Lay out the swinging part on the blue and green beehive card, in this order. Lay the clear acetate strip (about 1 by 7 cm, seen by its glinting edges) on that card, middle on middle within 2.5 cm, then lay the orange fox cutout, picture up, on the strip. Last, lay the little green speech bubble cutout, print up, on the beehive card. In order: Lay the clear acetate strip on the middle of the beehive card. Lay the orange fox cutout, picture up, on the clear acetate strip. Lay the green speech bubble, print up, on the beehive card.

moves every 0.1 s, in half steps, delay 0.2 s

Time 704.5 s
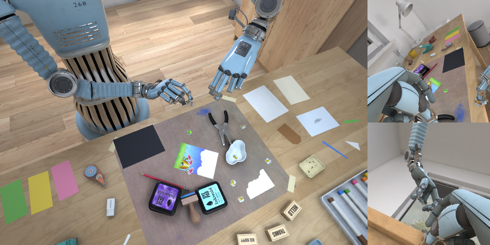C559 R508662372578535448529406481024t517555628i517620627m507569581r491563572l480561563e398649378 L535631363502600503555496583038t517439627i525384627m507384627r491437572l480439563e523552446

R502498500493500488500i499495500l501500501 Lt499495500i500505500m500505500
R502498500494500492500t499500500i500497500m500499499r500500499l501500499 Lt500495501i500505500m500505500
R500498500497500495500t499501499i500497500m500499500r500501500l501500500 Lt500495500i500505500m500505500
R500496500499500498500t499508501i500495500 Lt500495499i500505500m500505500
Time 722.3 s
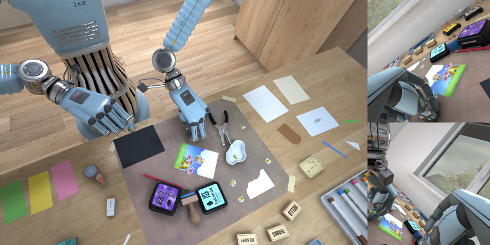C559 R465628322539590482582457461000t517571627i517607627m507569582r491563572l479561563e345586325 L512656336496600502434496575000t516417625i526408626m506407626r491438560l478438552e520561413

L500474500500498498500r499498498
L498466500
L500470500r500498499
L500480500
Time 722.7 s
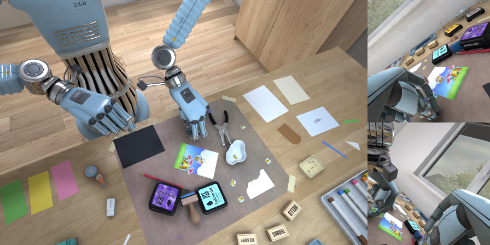C559 R465628322539590482582457461000t517571627i517607627m507569582r491563572l479561563e345586325 L512654336496600502434496575000t516416625i526407626m506407626r490437559l478437551e520560414

L500490502
hold
L500500500
hold
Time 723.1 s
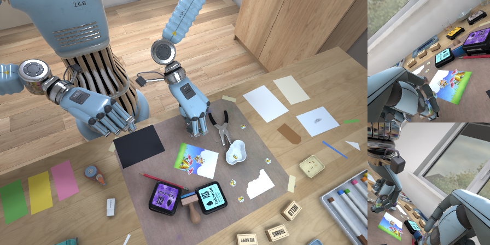C559 R465628322539590482582457461000t517571627i517607627m507569582r491563572l479561563e345586325 L512649336497600502433496575000t516416625i526407626m506407626r490435558l478437551e520557416

L500500498
L506498491500504500500
L514498483500506500500
L527498467500510502500
L538498454500516502500e496496493
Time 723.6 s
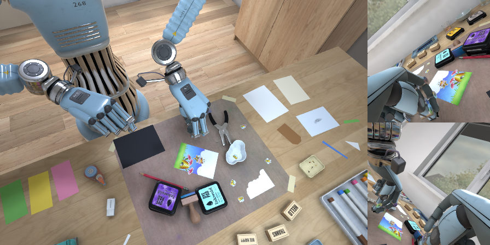C559 R465628322539590482582457461000t517571627i517607627m507569582r491563572l479561563e345586325 L512649335497600502434496575000t516416625i526407626m506407626r490435558l478437551e520557416

L547502444500520500500
L550508438498522500500
L544514447498520500500
L534522461498518500500
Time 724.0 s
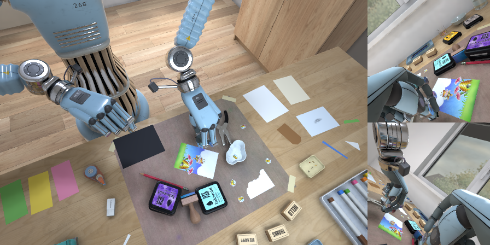C559 R465629322539590482582457461000t517571627i517607627m507569582r491563572l479561563e345586325 L520650326496600503443495582000t516416625i526407626m506407626r490435558l478437551e519557414

L521524474498512500500
L512522486498506500500
L505514495
hold
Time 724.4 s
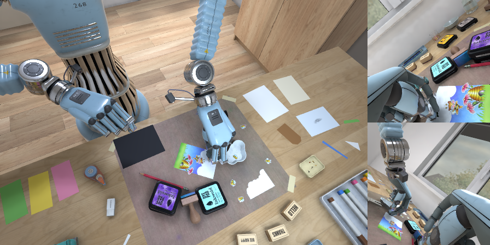C559 R465628322539590482582457461000t517571627i517607627m507569582r491563572l479561563e345586325 L527654316496600503454495589000t516416625i526407626m506407626r490435558l478437551e519562409

L500502500500500500500t500499499i499500500m500499500r500500502l501500502
Lt500505501i501493501m501493501r500500505l502502506
Lt500509502i501489501m501489501r500503510l501501507
Lt500509502r500501510
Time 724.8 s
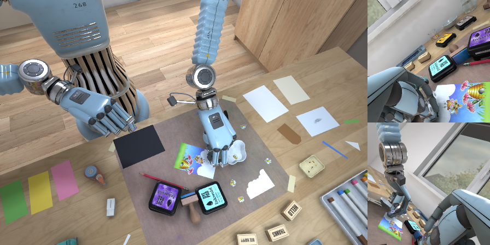C559 R465628322539590482582457461000t517571627i517607627m507569582r491563572l479561563e345586325 L528656315496600503455496589000t516416625i526407627m506407626r490435558l478437552e519563409

Li499495500m500495500l500500502
Lt500503500i499498500r500500503l501500502
L500496502r500500502l501500502
L500490502t500502501l501501504
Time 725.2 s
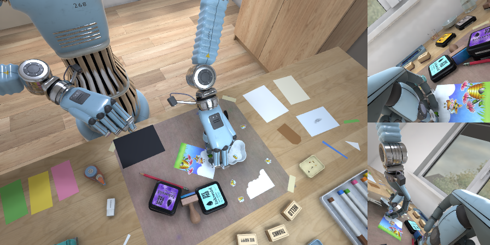C559 R465628322539590482582457461000t517571627i517607627m507569582r491563572l479561563e345586325 L528656315496600503455496589013t516425627i526396627m507396627r491437569l479438559e519563408

L500478502t500500499l501500502e495476503
L501468504t500500499l501500502
L500452510500502500500
L502444519500504500500t500502500i500498500m500498500e507468539
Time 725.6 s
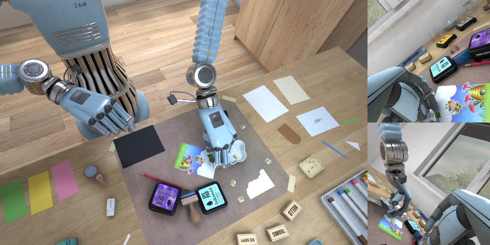C559 R465628322539590482582457461000t517571627i517607627m507569582r491563572l479561563e345586325 L528654316496600503455496589015t516427627i525396627m507395627r491437572l479439562e518561409

L505440528500510500500e511470554
L507446537500516500500t500502502i500497500m500497500e513476563
L505458545498524500500t500500502e516488570
L506468549498530500500t500501502i500497500m500497500e512490567
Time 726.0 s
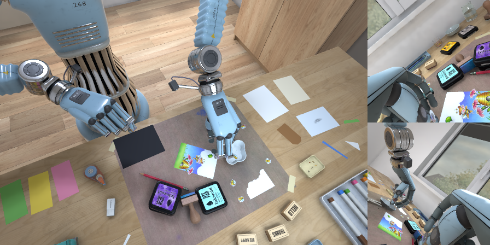C559 R465628322539590482582457461000t517571627i517607627m507569582r491563572l479561563e345586325 L529642319497600503459496591018t516428626i525394627m507394627r491437572l480439563e519554416

L507478547500530500500t500502499e505486555
L506484541500528500500t501500498e500484541
L505486536499526498500t501500498i500498500m500498500
L507484537499524498500t500502500i500498500
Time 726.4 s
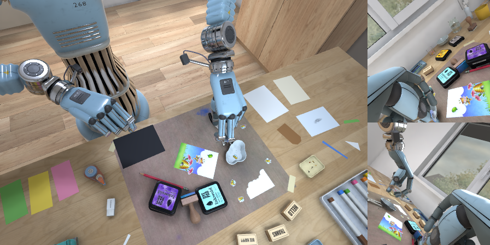C559 R465628322539590482582457461000t517571627i517607627m507569582r491563572l479561563e345586325 L531635329498600502477497597022t516430628i525391627m507391627r491437572l480439563e522551431

L506484541498526500500t500503500i500502500m500503500
L506486543498528500500t500503499i500498500m500498500
L506484541498528500500t500500499i500499500m500499500
L503486532500524500500t500503499i500495500m500495500
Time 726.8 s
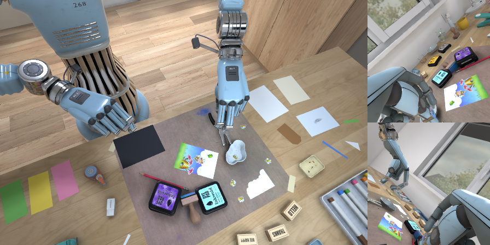C559 R465628322539590482582457461000t517571627i517607627m507569582r491563572l479561563e345586325 L532631337499600501496499600026t516432628i525390627m507390627r491437572l480439563e524554442

L501490523500516500500
L501496513500508500500
hold
hold
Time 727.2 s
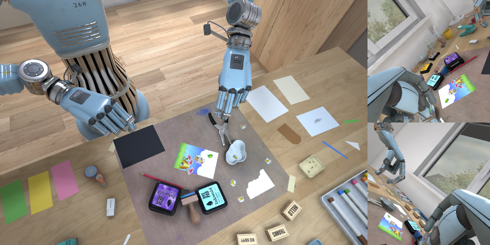C559 R465628322539590482582457461000t517571627i517607627m507569582r491563572l479561563e345586325 L533628344500600500513500599033t516436627i526386627m507387627r491437572l480439563e525559450

hold
L500498500
hold
hold
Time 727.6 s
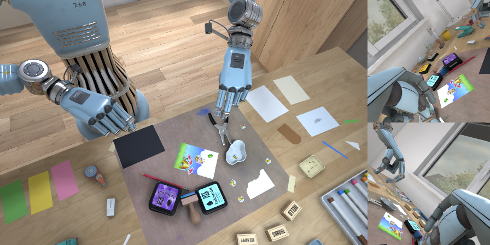C559 R465628322539590482582457461000t517571627i517607627m507569582r491563572l479561563e345586325 L533629345500600500514500599034t516436627i526386627m507386627r491437572l480439563e525559450

hold
hold
hold
hold
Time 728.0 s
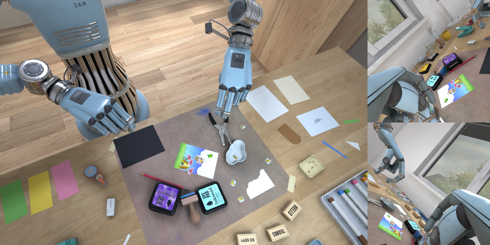C559 R465628322539590482582457461000t517571627i517607627m507569582r491563572l479561563e345586325 L533628345500600500514500599034t516436627i526386627m507386627r491437572l480439563e525559450

hold
hold
hold
hold
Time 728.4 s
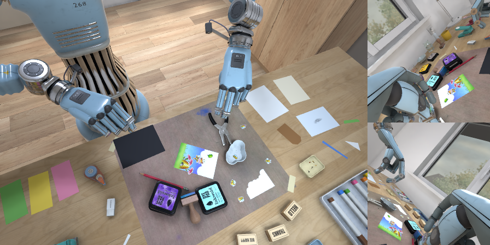C559 R465628322539590482582457461000t517571627i517607627m507569582r491563572l479561563e345586325 L533628345500600500514500599034t516436627i526386627m507386627r491437572l480439563e525559450

done
